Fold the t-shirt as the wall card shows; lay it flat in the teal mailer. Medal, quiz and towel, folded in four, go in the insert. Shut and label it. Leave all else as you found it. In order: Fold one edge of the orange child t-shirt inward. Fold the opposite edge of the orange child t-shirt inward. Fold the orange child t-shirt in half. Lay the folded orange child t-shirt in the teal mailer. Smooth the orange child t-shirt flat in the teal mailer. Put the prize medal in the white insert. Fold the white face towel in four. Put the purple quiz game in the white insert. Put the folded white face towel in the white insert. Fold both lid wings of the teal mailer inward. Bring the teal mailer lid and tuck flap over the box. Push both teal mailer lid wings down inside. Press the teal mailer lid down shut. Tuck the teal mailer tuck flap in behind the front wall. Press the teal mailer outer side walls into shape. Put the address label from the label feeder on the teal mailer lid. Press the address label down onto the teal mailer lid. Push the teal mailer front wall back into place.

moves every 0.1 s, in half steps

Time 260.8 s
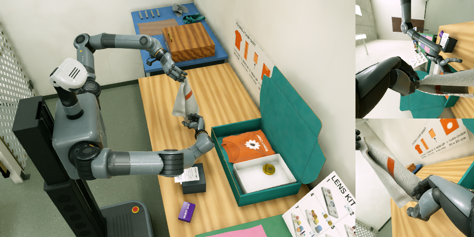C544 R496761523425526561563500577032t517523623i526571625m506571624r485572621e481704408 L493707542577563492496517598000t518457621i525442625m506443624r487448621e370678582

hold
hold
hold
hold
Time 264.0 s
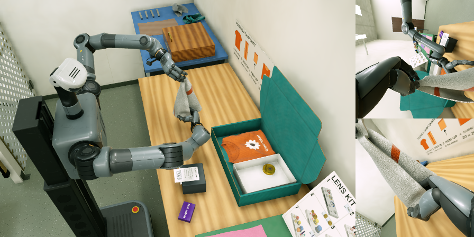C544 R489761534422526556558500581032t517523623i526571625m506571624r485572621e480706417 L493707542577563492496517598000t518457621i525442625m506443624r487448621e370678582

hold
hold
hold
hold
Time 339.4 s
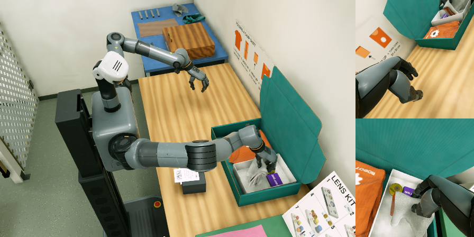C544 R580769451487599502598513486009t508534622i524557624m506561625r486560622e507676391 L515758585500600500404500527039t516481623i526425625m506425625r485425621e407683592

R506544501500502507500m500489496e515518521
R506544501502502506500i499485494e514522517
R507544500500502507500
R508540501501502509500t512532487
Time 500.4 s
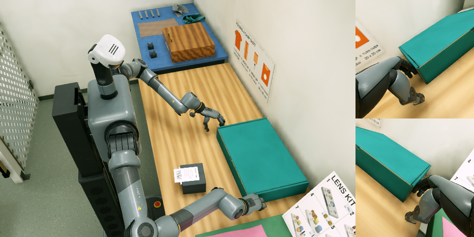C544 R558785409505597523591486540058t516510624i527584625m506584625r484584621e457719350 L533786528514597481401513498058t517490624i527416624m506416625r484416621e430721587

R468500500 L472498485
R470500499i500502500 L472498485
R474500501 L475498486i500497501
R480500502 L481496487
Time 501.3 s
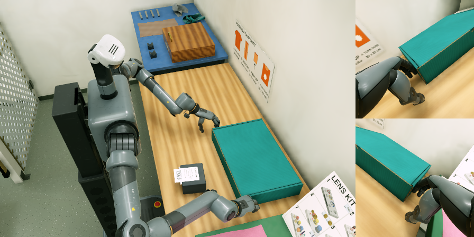C544 R552785407505597523591486540058t516510624i527584625m506584625r484584621e450717348 L526786527514597481401513498058t517490624i527416625m506416625r484416621e425721588

R497494495 L494492499
R496488488 L490486507i500498500
R494480487500498497500 L490474510500504497500i500499500
R489474491499500496500t500501500i500498500m500499500r500499500 L492464506502504496500t500497500i500502500m500503500r500503500
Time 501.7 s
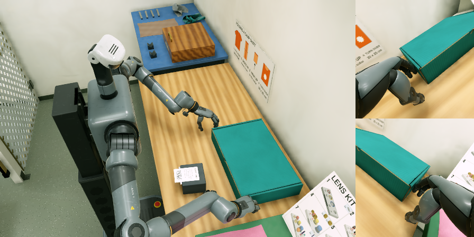C544 R551783405505597523590485541059t516510624i527586625m506584625r484584621e450713346 L525783528514597481401514500059t517490624i527414625m506416625r484416621e423718590

R483470497501504492500t501503500i500499500 L495450503503506490500i500504500
R484468502502506486500t501509500i500496500m500497500r500497500 L494440502503512483500t500495500i500504500m500505500r500505500
R485472506502506482500t500502500i500496500 L493438500503514480500t500496500i500505500m500505500r500505500
R487476509503506480500t500505500m500497500 L494442499504514478500t500496500i500505500m500505500r500505500
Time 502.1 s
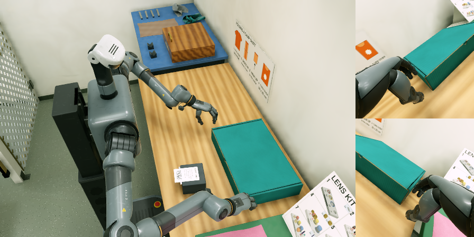C544 R548776405516596524590476537050t517515624i527582625m506581625r484581621e441715346 L524771528523596482403525507049t517486624i527419625m506421625r485421621e419712592

R491484509503506483500t500498500i500498500m500499500 L497456500503512480500t500496500i500505500
R495490506502504489500 L500472503502508489500t500498500i500502500m500501500r500502500
R498496504501502494500 L501486502501504494500t501489498i500506499m500504499
L502496499t500499500i500502500m500501500
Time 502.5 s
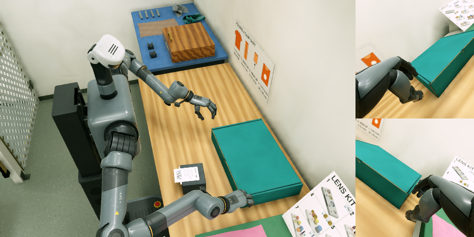C544 R547774407525594524588467534050t517514624i527580625m506580625r484581621e433722349 L524763528532593482407534514039t517480623i526424625m506425624r485424621e415709593

Lt500493499i500506499m500503499
Lt500504501i500499500m500499500
B499500500
B492500500
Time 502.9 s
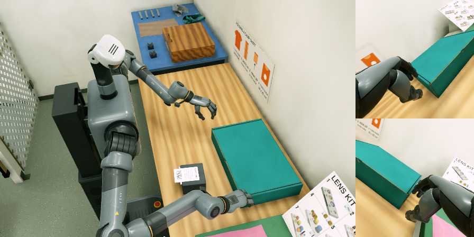C544 R547774407525594525588467534050t517514624i527580625m506580625r484581621e433722349 L524763528532593482407534514036t517479623i526427624m506426624r485425621e415709593

B480500500
B466500500
B454500500
B445500499
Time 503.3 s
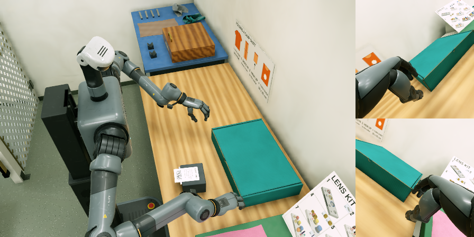C544 R534774404525594524588468534050t517514624i527580625m506580625r484581621e420722346 L511764525531593482407534514039t517481624i526425624m506425624r485425621e402709590

B441500499
B441500499
B445500500
B453500500
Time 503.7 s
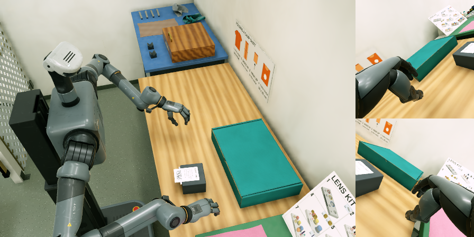C544 R508774397525594524588467533050t517514624i527580625m506580625r484581621e395722340 L486763519532593482407535514039t517481624i526425624m506425624r485425621e377709584

B463500500
B476500500
B490500500
hold
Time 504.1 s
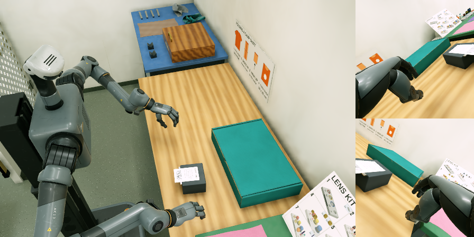C544 R497773395526593525588467533050t517514624i527580625m506580625r484581621e384722338 L474763516532593482407535514040t517481624i526425624m506426624r485425621e366710582

hold
R495502506500502497500i500499500r500499500 B499500500
R480500509502504489500m500499500r500498500
R466502517502506482500t500504500i500498500m500498500
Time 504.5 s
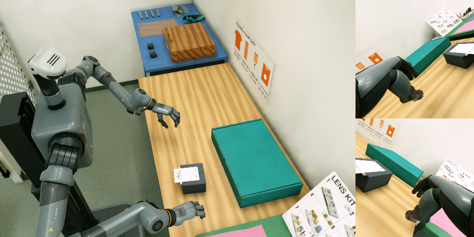C544 R496774396529593525588464532050t517513624i527580625m506580625r484580621e380726340 L475764517532593482407534514040t517481624i526425624m506425624r485425621e366709582

R461506525503508476500t500502500i500498500m500497500r500498500
R459508536505510472500t500504500i500497500
R456510541505510469500t500509499i500494499m500497499r500497500
R455508547504510468500t500501500i500499500m500499500
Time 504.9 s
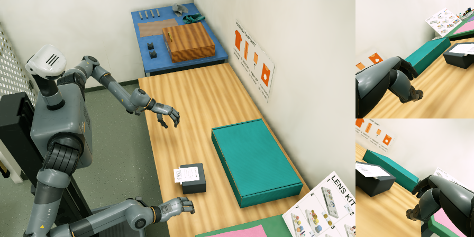C544 R488775402549584524581446525041t517519623i526576625m506577625r485578621e360740359 L475764516532593482407534514040t517481624i526425624m506425624r485425621e366709582

R459508549504512468500t500505500i500497500m500497500r500497500
R463508551504512468500t500498500i500500501m500499500
R466510556505512465500t499500500i500498500m500498500r500498500
R467512560505512465500t500499500r500498500
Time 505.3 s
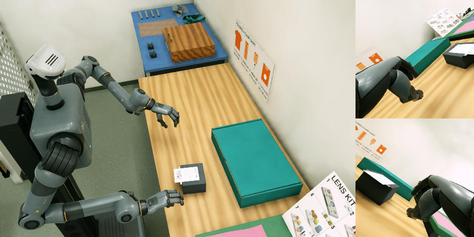C544 R479777413570568520566427516038t517520623i526574625m506575625r485575621e344746388 L475763516532593482407534514040t517481624i526425624m506425624r485425621e366709582

R470510558505512469500
R482506537503508480500m500499500e487494541
Re497498482
Re502498464
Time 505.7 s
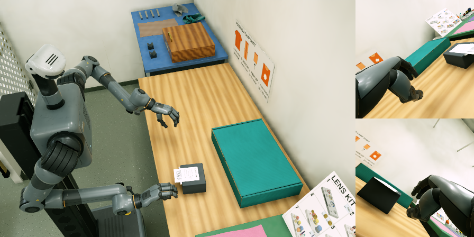C544 R476778421581556517555417511037t517520623i526573625m506573625r485573621e341745399 L475764517532593482407534514040t517481624i526425624m506425624r485425621e366709582

R500502497e502498464
Re501498467
R498500501e502498469
Re502496469
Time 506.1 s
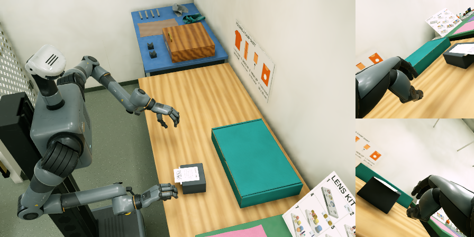C544 R476778421581556517555417511037t517520623i526573625m506573625r485573621e341744392 L475764516532593482407534514040t517481624i526425624m506425624r485425621e366709582

Re504496468
Re505496465
R496502508500502497500r500499500e509498464
R485506535501506484500t500505500i500497500m500498500
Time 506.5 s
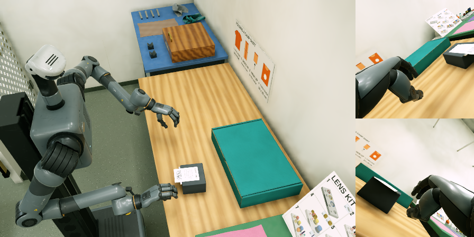C544 R475778422582555517554417511037t517520623i526573625m506573625r485573621e343744385 L475764516532593482407534514040t517481624i526425624m506425624r485425621e366709582

R477510561503510473500t500503500m500497500r500497500
R479512574504510470500t500505499i500497499
R487510578505508472500t500499500i500499500m500499500r500500501e543534519
R500508576503508476500t500502500i500498500m500499500r500499500e556538517
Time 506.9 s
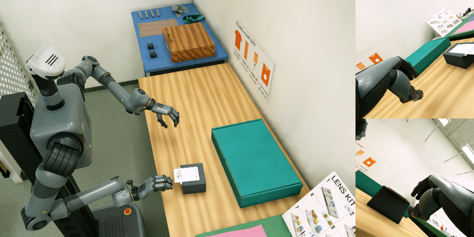C544 R472779437592537512536407505030t517524623i526570624m506570625r485571621e349749385 L475763517532593482407534514040t517481624i526425624m506425624r485425621e366709582

R507508566502506482500t500498501i500501501e556536517
R509506547501504487500t500502500i500499500m500499500r500498500e545526515
R506504530501502492500t499500500e530516511
R504500512t500501500i500499500e515508504
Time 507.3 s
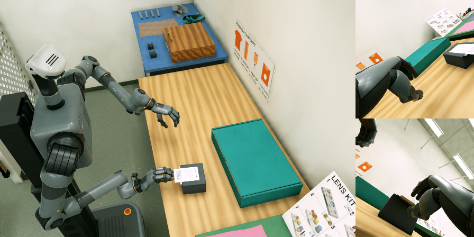C544 R474780448596526509526403503029t517524623i526569625m506569625r485570621e359755388 L475763517532593482407534514040t517481624i526425624m506425624r485425621e366709582

Re503502500
R500500500
hold
Rt500501500i500499500r500499500
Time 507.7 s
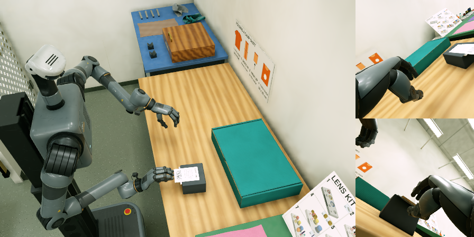C544 R474781448596526509526403502028t517525624i526569625m506569625r485569621e360755388 L475763516532593482407534514040t517481624i526425624m506425624r485425621e366709582

R506500501t500505499i500496499m500499499e508502494
R510500500t500503500i500497500m500497500r500497500e513504491
R512500499t500505499i500497499m500498500r500497500e511504495
R512500499t500498500i500501500m500500501r500499500e507502500
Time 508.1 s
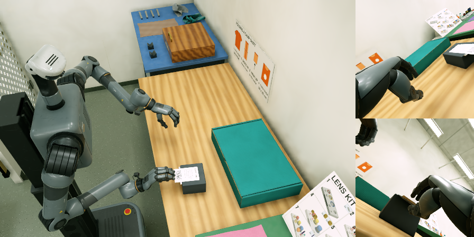C544 R475780448596526509526403502022t517528623i525566624m506567624r486567621e362756387 L475764516532593482407534514040t517481624i526425624m506425624r485425621e366709582

R510500500t500501500i500499500m500499500r500499500e507502503
R510500500t501508498i500495499m500497499r500497500e507504503
R511500502t500503501i500497501m500495500e510504500
R511500502t500506498i500497499m500497499e510504497
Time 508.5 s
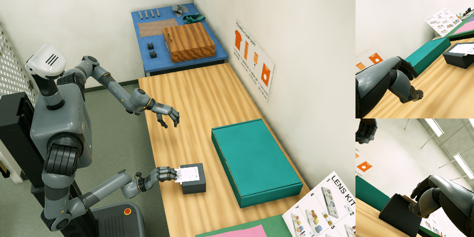C544 R478780448596526509526403502014t517533623i525563625m506564624r486564621e364756388 L475763517532593482407534514040t517481624i526425624m506425624r485425621e366709582

R512500499t499497501i500501500m500499500e512502496
R512500499t500501500i500498500m500499500r500499500e512502496
R510500500t501506499i500495500m500498500e509502499
R507500500t500499500i500501500m500500501e506504501
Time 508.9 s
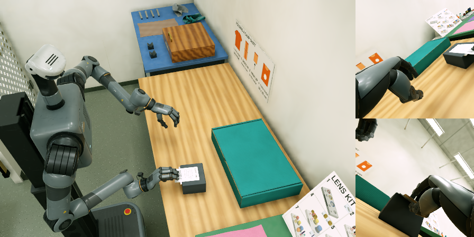C544 R480781448596526509526403502008t517536622i525559624m506562624r486563621e366757387 L475764516532593482407534514040t517481624i526425624m506425624r485425621e366709582

Rt501506499i500497499m500498500e503502500
Rt499495502i500503501m500500501
R500500500i500502501
hold
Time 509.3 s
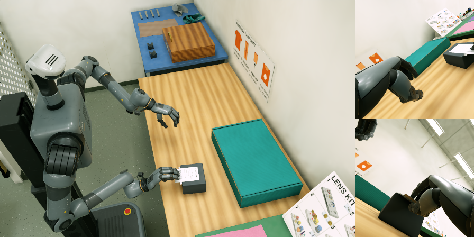C544 R481780448596526509526403502013t517532624i525562625m506562625r486563621e366757387 L475763516532593482407534514040t517481624i526425624m506425624r485425621e366709582

Rt500502500i500497500m500496500r500497500
Rt500506500i499495500m500494500r500495500
Rt500506500i499494500m500494500r500495500
Rt500506500i499494500m500499499r500495500
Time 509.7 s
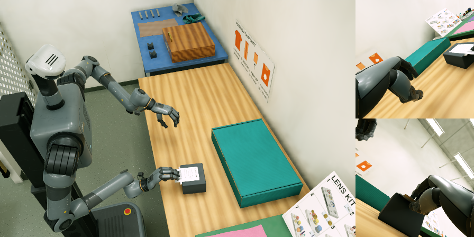C544 R481780448596526509526403502004t517537624i524558625m506558626r486558621e366757387 L475763517532593482407534514040t517481624i526425624m506425624r485425621e366709582

Rt500506500i500500499r500495500
Rt500502499i500497499m500497499r501493500
Rt501505498i500495498m500495499r500498499
Rt501508496i499492498m500494499r500496498
R500504500t502511495i499492497m500495498r500496498
Rt502511496i499492497m500495498r500497499
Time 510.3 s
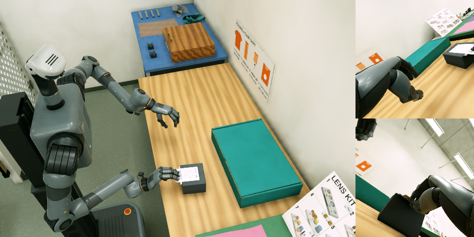C544 R481780448596526509525403502000t517541623i524555624m506555625r487555621e367757387 L475763516532593482407534514040t517481624i526425624m506425624r485425621e366709582

Rm500495498
hold
R497502500
R496498501t501510496
R493494500
R492492499
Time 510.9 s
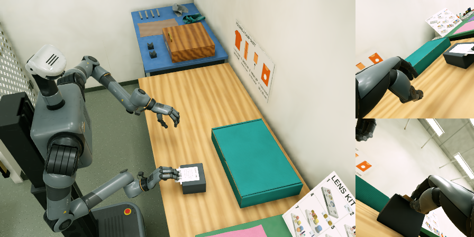C544 R481779448596526509526403502000t517541623i524554624m506555625r487554621e366757387 L475764516532593482407534514040t517481624i526425624m506425624r485425621e366709582

R490492500
R487492499
R490492500
R494492499
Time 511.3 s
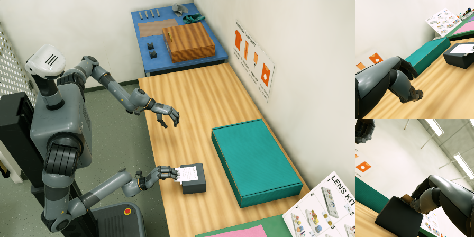C544 R479777448596526509526403502000t516542622i524554624m506555625r487554621e364756387 L474763516532593482407534514040t517481624i526425624m506425624r485425621e366709582

R497492500
R497492500
R494492499
R493490500
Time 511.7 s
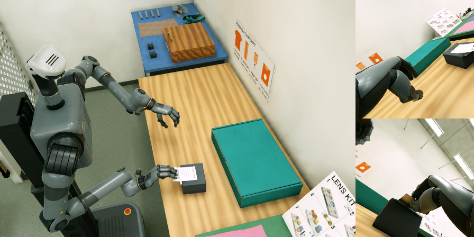C544 R478776448596526509526403502000t516542622i524554624m506555625r487553621e363756386 L475764517532593482407534514040t517481624i526425624m506425624r485425621e366709582

hold
hold
hold
hold
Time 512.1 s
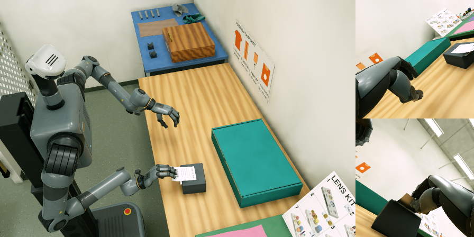C544 R478775448596526509526403502000t516542622i524554624m506555625r487552620e362755386 L475764516532593482407534514040t517481624i526425624m506425624r485425621e366709582

R500492500
R500484500
R499472498500498500500
R499462498500496500500
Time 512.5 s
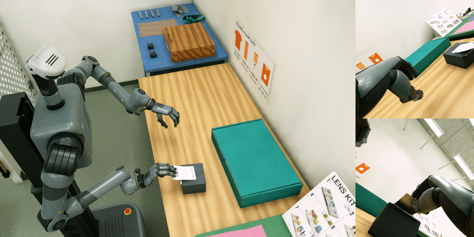C544 R478773448596526509526403502000t516542622i524554624m506555625r487552620e361755386 L475764516532593482407534514040t517481624i526425624m506425624r485425621e366709582

R502454499500496500500t502509497m500495497
R502450499500494500500
R504448502501492502500
R507448507500490503500
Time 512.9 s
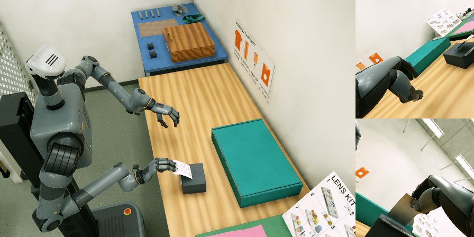C544 R478761448595527514527404504000t517542622i524554624m506554624r487552620e357753385 L475764516532593482407534514040t517481624i526425624m506425624r485425621e366709582

R510454510498490504500e492498506
R511462512499492506500e498500504
R510474510501494504500e501500502
R505484507500496503500e502500499
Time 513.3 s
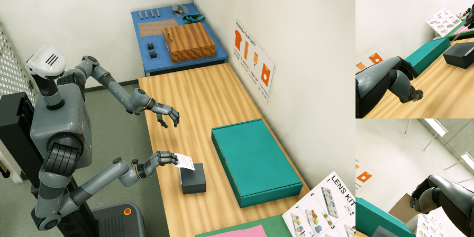C544 R480753451593530520530405506000t517542622i524554624m506554624r487552620e356752387 L475763517532593482407534514040t517481624i526425624m506425624r485425621e366709582

R502492503e503500498
Re502500499
hold
hold
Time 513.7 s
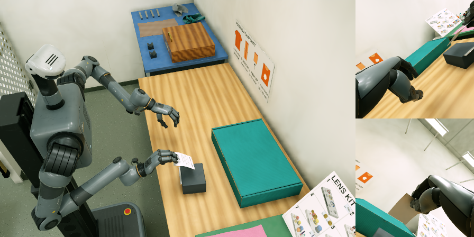C544 R480752451593531520530405507000t517542622i524554624m506554624r487552620e356752386 L475763516532593482407534514040t517481624i526425624m506425624r485425621e366709582

B504500500
B514500500
B528500500
B541500500
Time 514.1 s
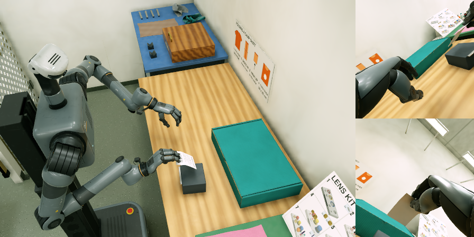C544 R485751453593530520530405507000t517542622i524554624m506554624r487552620e362752388 L479763518532593482407535514040t517481624i526425624m506426624r485425621e372709583

B551500499
B557500499
B559500499
B556500500
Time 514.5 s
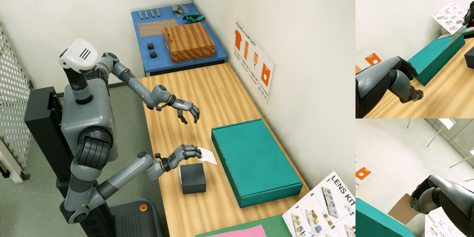C544 R510752458593531520530405507000t517542622i524554624m506554624r487552620e385753393 L504764523532593482407534515040t517481624i526425624m506425624r485425621e395709588

B550500500
B540500500
B527500500
B512500500
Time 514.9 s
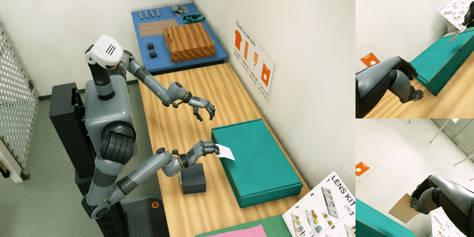C544 R528752462593531520531405507000t517542622i524554624m506554624r487552620e403753397 L523764527531593481407534515040t517481624i526425624m506425624r485425621e413709592

hold
hold
hold
hold
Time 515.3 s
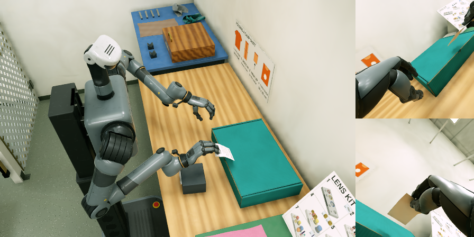C544 R527751462593531520530405507000t517542622i524554624m506554624r487552620e403752397 L521763527532593482407535515040t517481624i526425624m506425624r485425621e413709592

hold
hold
hold
hold
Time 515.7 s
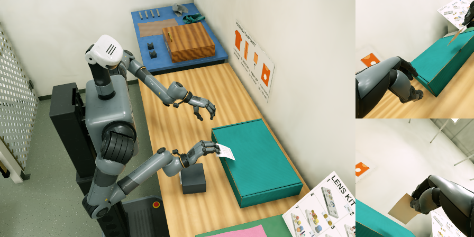C544 R528752462593531520530405507000t517542622i524554624m506554624r487552620e403753397 L522764527532593482407534515040t517481624i526425624m506425624r485425621e413709592

Re507500490
Re517502476
Rt501508498e522502469
R508498501500500503500
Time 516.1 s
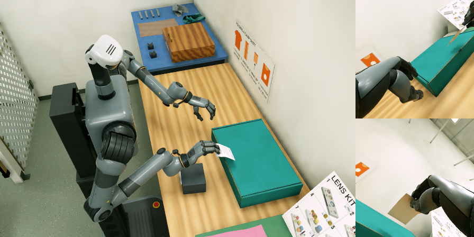C544 R528752462593531520530405507000t517542623i524554624m506554624r487552620e406753393 L522764527532593482407534515040t517481624i526425624m506425624r485425621e413709592

R521496505e507508517
R537494511499500506500e518516529
R554494518497500510500e529522538
R568492520498498511500e546526541
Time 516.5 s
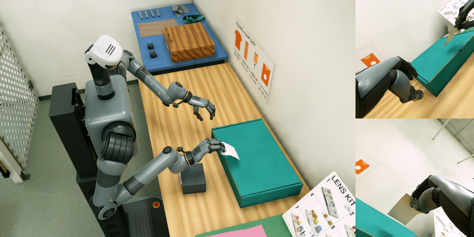C544 R536751464592535519534406508000t517542623i524554624m506555624r487552620e410756399 L522764527532593482407534515040t517481624i526425624m506425624r485425621e413709592

R574494521498498511500e572526518
R577498522497500510500e602520484
R578504521497500510500e614512473
R580510519499500508500e601508490
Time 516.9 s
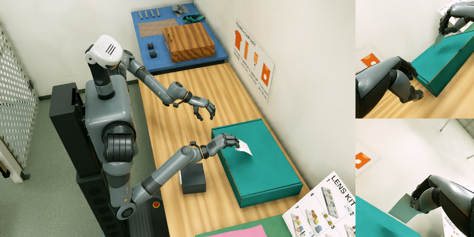C544 R552750469589542519541409509000t517542623i524554624m506555624r487552620e430761399 L522763527532593482407534515040t517481624i526425624m506425624r485425621e413709592

R577516519499500508500e585504509
R569520517
R559520517498498504500
R543518512
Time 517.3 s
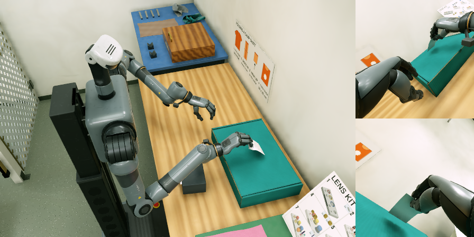C544 R568754474587546519545411510000t517542623i524554624m506555624r487552620e446761402 L522764527532593482407534515040t517481624i526425624m506425624r485425621e413709592

R528512505e530496504
R514506502501500502500e519498499
Re508498497
R498502501
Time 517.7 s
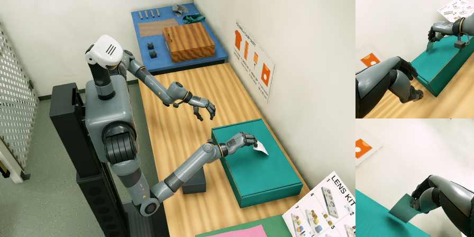C544 R572756474586547519546412510000t517542623i524554624m506555624r487552620e450760403 L522764527532593482407534515040t517481624i526425624m506425624r485425621e413709592

hold
hold
R499502498
R497504500
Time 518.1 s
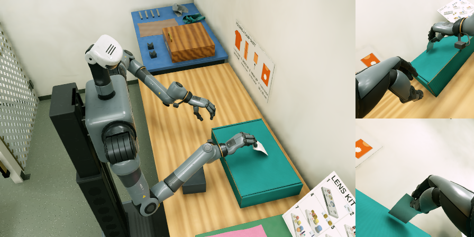C544 R572757475586547519546412510000t517542623i524554624m506555624r487552620e450760403 L522764527532593482407534515040t517481624i526425624m506425624r485425621e413709592

R496508501498502501500
R494510499
R494510499500500503500
R494510499
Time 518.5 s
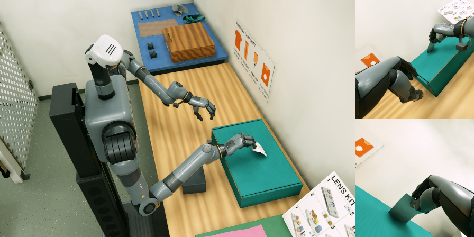C544 R571758474586548518547412510000t517542623i524554624m506555624r487552620e449761403 L522764527532593482407534515040t517481624i526425624m506425624r485425621e413709592

R494510499500500503500
R494510499498500504500
R494508499498500504500
R496508498501500504500
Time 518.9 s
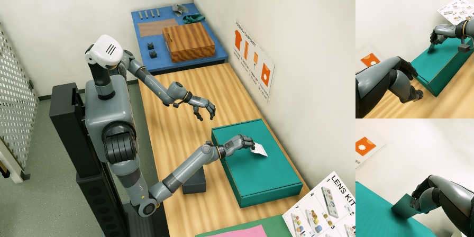C544 R569761474584550518549414511000t517542623i524554624m506555624r487552620e449760402 L522764527532593482407534515040t517481624i526425624m506425624r485425621e413709592

R496510498501500504500
R494510499498500504500
R494510499498500504500
R494508499499500506500
